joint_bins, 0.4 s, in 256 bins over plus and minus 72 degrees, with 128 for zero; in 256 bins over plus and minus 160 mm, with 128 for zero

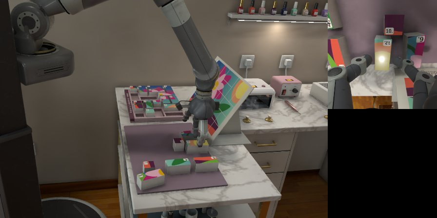R joints 38 59 -11 89 7 39 -120, 477 -426 76, 0 0 -100, 61 79 0, 43, tips 0 -34 175, 30 125 157, 0 32 178, -30 125 157. Torso joints 868. Base. Camera -403 -1050 717, 66 61 -44, 70 -71 6

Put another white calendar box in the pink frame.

129 131 129 126 129 126 129 65 128 131 129 128 128 128 128 124 128 128 128 128 128 128 128 128
